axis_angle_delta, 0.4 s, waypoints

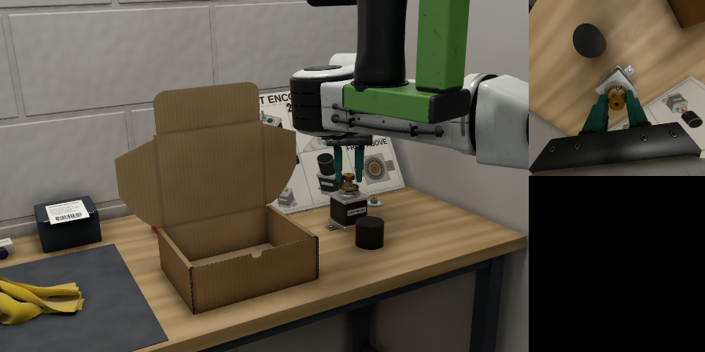R 914 -254 116, 0 0 -100, 67 75 0, 33. Base. Camera 115 570 489, 76 -57 -31, -61 -79 -4

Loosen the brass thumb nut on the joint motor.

position: 0.0 0.0 0.1; rotation: 0.00 0.00 1.00 24.8; gripper: 1.3
